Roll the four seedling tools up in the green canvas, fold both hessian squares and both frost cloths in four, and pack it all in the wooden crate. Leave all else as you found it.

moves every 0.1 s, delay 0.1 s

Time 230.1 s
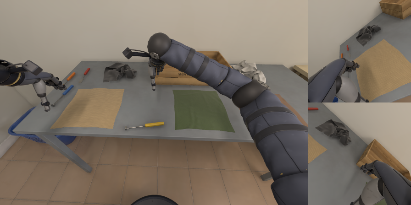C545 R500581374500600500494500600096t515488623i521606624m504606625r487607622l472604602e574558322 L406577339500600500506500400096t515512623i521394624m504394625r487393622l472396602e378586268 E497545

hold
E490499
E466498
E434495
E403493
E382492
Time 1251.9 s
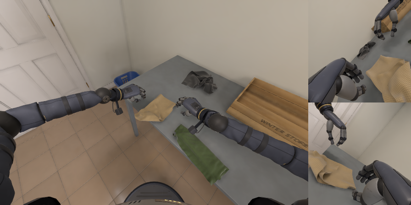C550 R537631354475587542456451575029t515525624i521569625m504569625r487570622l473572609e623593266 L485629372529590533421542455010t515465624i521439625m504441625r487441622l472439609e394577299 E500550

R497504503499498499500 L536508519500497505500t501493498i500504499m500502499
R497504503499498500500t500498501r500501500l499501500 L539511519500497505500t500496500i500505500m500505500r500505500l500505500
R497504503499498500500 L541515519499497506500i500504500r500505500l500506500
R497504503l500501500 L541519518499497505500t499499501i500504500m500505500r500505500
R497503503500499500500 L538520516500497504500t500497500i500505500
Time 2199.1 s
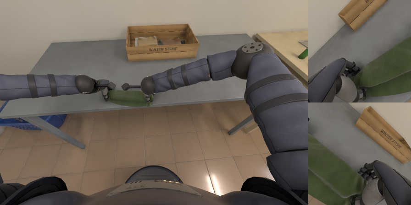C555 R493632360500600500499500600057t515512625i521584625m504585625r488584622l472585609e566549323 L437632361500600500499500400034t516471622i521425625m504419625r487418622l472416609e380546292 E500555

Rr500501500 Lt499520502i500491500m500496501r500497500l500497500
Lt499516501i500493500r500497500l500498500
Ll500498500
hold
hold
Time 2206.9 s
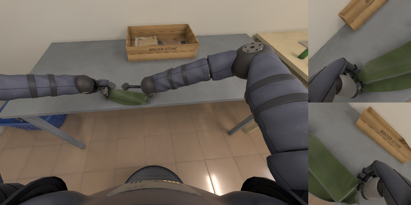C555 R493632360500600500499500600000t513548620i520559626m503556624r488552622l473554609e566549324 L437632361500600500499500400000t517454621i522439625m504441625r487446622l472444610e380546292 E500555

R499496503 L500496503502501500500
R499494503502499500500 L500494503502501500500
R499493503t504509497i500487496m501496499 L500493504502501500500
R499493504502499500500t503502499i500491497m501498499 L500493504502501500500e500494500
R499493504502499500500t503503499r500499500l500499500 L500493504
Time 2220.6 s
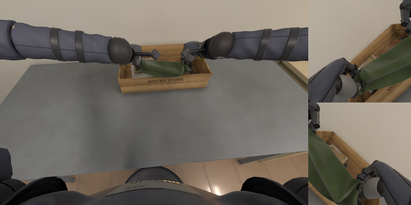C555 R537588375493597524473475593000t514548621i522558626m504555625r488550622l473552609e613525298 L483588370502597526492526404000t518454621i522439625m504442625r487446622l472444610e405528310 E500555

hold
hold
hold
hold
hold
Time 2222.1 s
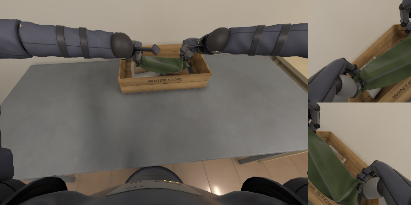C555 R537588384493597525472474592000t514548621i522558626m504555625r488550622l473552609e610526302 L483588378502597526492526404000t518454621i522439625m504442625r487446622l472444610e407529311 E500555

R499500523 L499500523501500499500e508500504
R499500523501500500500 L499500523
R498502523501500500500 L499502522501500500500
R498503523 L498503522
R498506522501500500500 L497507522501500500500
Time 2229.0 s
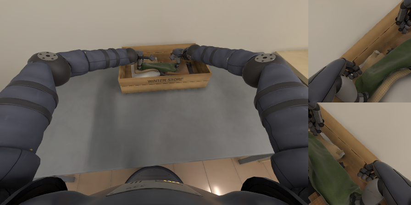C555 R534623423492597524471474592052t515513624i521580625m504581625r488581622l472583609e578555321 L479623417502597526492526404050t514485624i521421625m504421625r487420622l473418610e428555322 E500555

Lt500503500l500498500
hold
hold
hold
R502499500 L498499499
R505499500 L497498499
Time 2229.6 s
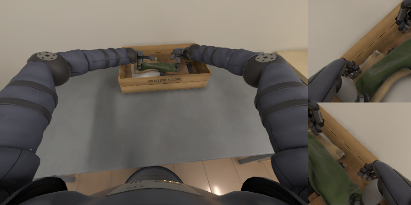C555 R534623423492597524471474592055t515511624i521582625m504582625r488583622l472585609e578555321 L479623416502597525492526404056t515488624i521418625m504418625r487417622l472415609e428555321 E500555

R507497500 L496496499
R507495500 L496494499
R507493500 L496492499
R506492499t500499500i500501500m500501500r500501500l500501500 L497490499t500501500i500499500m500499500r500499500l500499500
R505489498 L497488499
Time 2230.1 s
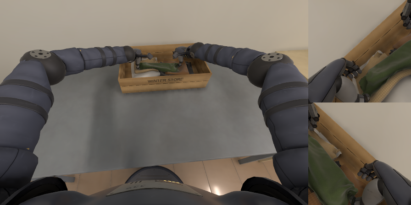C555 R538621423492597524471474592055t515511624i521582625m504582625r488583622l472585609e581554320 L477620416502597526492526404056t515489624i521418625m504418625r487417622l472415609e426553321 E500555

R504485498t500497500i500503500m500503500r500503500l500503500 L497486498t500503500i500497500m500497500r500497500l500497500
R503481498e506484499 L498482497500501500500e494486499
R502478498t500497500i500503500m500504500r500503500l500503500e506482498 L498479497t500503500i500496500m500497500r500497500l500497500e494483498
R502475497t500497500i500503500m500503500r500503500e508482496 L498478496500501500500t500503500m500497500r500497500
R502475495t500497500i500503500m500503500l500502499e509483496 L498477495t500504500i500497500m500497500r500497500l500498499
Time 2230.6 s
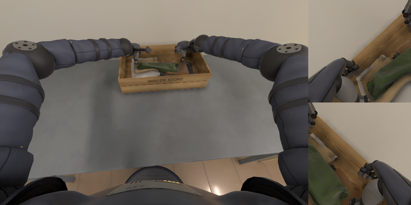C555 R540610422492597524471474592064t515507624i521586625m504587625r488587622l472590609e585546319 L475609414502597526491526404064t515492624i521413625m504414625r487413622l472411609e421545320 E500555

R502473493t500496500i500504500m500504500r500504500l500503499e510482496 L500474493500501500500t500504500i500496500m500496500r500496500l500497499
R501472491e512483494 L500473491t500504500
R502471490t500495500i500504500m500504500r500504500l500506498e512481493 L500472490500501500500t500504500i500496500m500496500r500496500l500494498
R501474490t500497500l500503499e510482493 L501473489t500504500i500497500m500496500r500496500
R501480492t500496500i500503500m500504500r500503500l500503499e508487494 L501478491t500503500i500497500m500496500l500497499
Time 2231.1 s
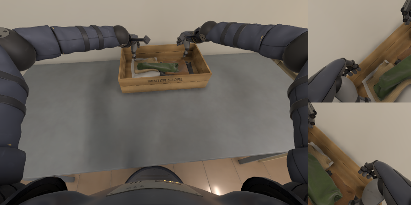C555 R541594417492597525471474592075t515502624i521592625m504592625r487593622l472594607e592535316 L475595410503597526489526404076t515499624i521408625m504408625r487407622l472406607e416536317 E500555

R499485494i500502500e505491496 L501485494
R500492497e503494497 L500493497
R500498499e501500500
hold
hold
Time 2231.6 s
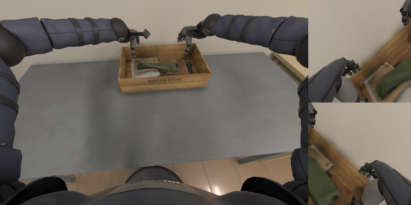C555 R541590415492597524471474592080t515499624i521594625m504595625r487594622l472596607e593533314 L476591408503597526489526404080t515500624i521406625m504405625r487406622l472405607e415533316 E500555

R500496493500501499500t500499500i500502500m500501500r500502500l500501500 L501495494499501500500t500501500i500498500m500499500r500498500l500499499
R500491485499501499500t500497500i500504500m500503500r500504500l500503499 L502490486499502500500t500504500i500496500m500497500r500496500l500497499
R500485478 L503486478499502500500
R499484472498501500500t500497500i500503500m500503500r500503500l500503499 L505485472498502500500t500504500i500497500m500496500r500496500l500495498
R498487470t500497500i500502500m500503500r500503500l500503499 L506486471498502500500i500498500l500496498
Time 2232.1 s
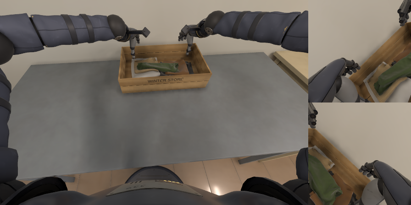C555 R541586408493597523472476593086t515496624i521598625m504597625r487598622l472598606e597529311 L477586401503597524487524404087t515504624i521402625m504403625r487402622l472403606e412531314 E500555

R498490470498500499500t501497500i500503500m500503500r500503500l500502499e514485486 L507490471498501500500t500504500i500497500m500496500r500496500l500496498e491488492
R498492469498500499500t501497500i500503500m500504500r500504500l500503498e513486486 L507493470498501500500i500497500m500497500e493488492
R497494469t500497500i500503500e513489486 L507494470498501501500t500503500i500497500m500496500r501496500l500497499
R497495470498500500500t500497499i500503499m500504500r500504499l500503498 L507495472t500502500i500497500m500497500l500498499
R497496474 L507496475499501500500t501503499i499497499m500497500r500497500l500497498
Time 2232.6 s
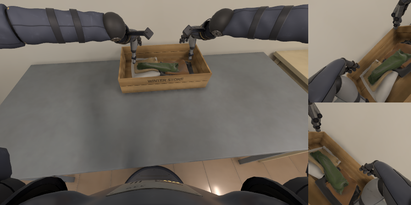C555 R540581389494598521472478594096t515490624i521604625m504603625r487604622l472602603e607521302 L481581383503598521485522404096t515510624i522396625m504396626r488396622l472398604e406524310 E500555

R498499480t500498499i500502499m500503500r500503500l500502499 L505498480
R498500485t500499500r500501500 L504499486
R498500492 L502500493i500499500l499498499
hold
hold
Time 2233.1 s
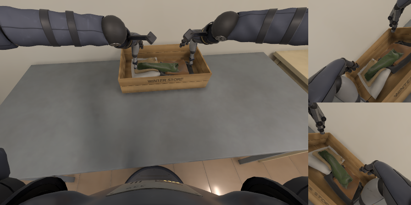C555 R539580382494598520472479594096t515488623i521601626m504606625r487606621l472604602e610521300 L483580376503598521484521404096t515512623i521395624m504395626r487394622l472397603e404523308 E500555

hold
hold
hold
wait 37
R502499493 L494499494
R504498485500501500500r500501500 L486498487m500499500r500499500
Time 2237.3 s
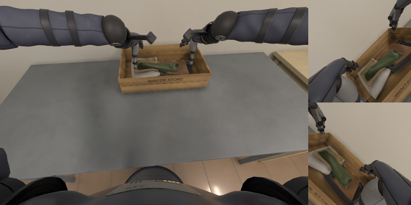C555 R539580381494598520472479594096t515488623i521601626m504606625r487606621l472604602e610521299 L482580375503598521484521404096t515512623i521395624m504395626r487394622l472396603e403523307 E500555

R506497477501503500500 L478497480501499500500
R508496472501503500500e515498484 L473497476e473498479
R509497472501503500500e515498483 L470498476500498500500e472499476
R509499474500503500500e514501484 L470499478500498500500e472503475
R509501476500504500500e513503486 L470500479500498500500e473506474
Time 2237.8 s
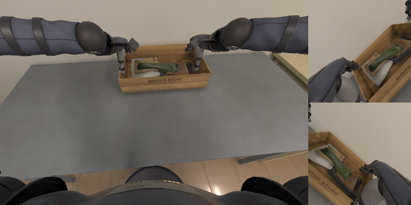C555 R544579368495597522478478595096t515488623i521601626m504606625r487607621l472604602e618521290 L467579364503597522487522403096t515512623i521395624m504394626r487393622l472396603e389524296 E500555

R509500478500504500500e512502486 L469501480500498500500e473507473
R509501478500504500500e511503487 L468501480501497500500e474508471
R509502479500504500500e510504487 L469501481501497500500
R508502482501504500500 L471502483500497500500
R508502485500504500500 L474502485500497500500
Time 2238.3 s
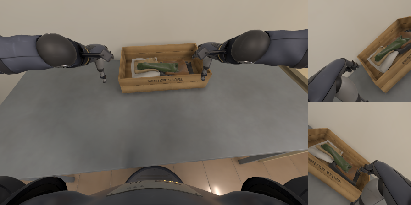C555 R549579356496597524485476596096t515488623i521601626m504606625r487607621l472604602e625523283 L450580353502597524492524403096t515512623i521395624m504394626r487393622l472396603e375529280 E500555

R507502489500503500500 L479502489
R504502492500502500500 L485502493500499501500
R502501496 L493501497
L499500499
L500500500
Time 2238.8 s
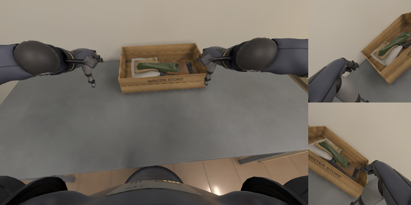C555 R551580352497597524489476596096t515488623i521601626m504606625r487607621l472604602e627524281 L443580349501597524494524403096t515512623i521395624m504394626r487393622l472396603e371533273 E500555

L500500500
hold
hold
hold
hold
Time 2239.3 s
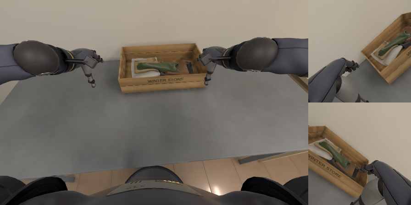C555 R551580352497597524489476596096t515488623i521601626m504606625r487607621l472604602e627524280 L443580349501597524494524403096t515512623i521395624m504394626r487393622l472396603e371533273 E500555

hold
hold
hold
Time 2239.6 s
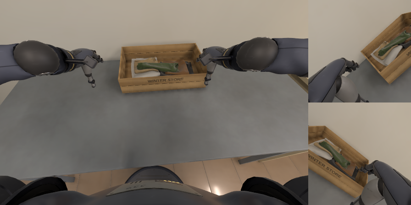C555 R551580352497597524489476596096t515488623i521601626m504606625r487607621l472604602e627524280 L443580349501597524494524403096t515512623i521395624m504394626r487393622l472396603e371533273 E500555

hold
hold
hold
hold
hold
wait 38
done
